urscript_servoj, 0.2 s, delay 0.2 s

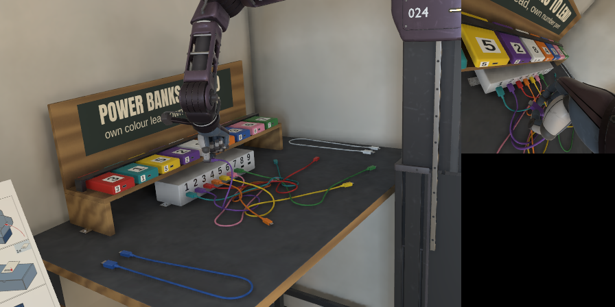R joints 66 85 -118 98 -105 76 -2, 187 -492 966, 0 0 -100, -92 -39 0, 3, tips 15 28 90, 15 48 91, 5 38 52, -9 35 47, -18 36 43. Torso joints 872. Base. Camera 1058 238 1322, -76 -58 -29, -59 81 -9
servoj([1.1528, 1.4919, -2.0552, 1.7163, -1.8391, 1.3336, -0.0302])
rq_move(247)
set_thumb([0.015, 0.028, 0.090])
set_index([0.015, 0.048, 0.091])
set_middle([0.005, 0.038, 0.052])
set_ring([-0.009, 0.035, 0.047])
set_little([-0.018, 0.036, 0.043])
set_torso([0.872])
set_base([0.000, 0.000, 0.0000])

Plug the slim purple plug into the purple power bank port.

servoj([1.1236, 1.5985, -2.0461, 1.6850, -1.6771, 1.3038, 0.0369])
rq_move(255)
set_thumb([0.015, 0.037, 0.086])
set_index([0.017, 0.040, 0.086])
set_base([0.000, 0.000, 0.0001])
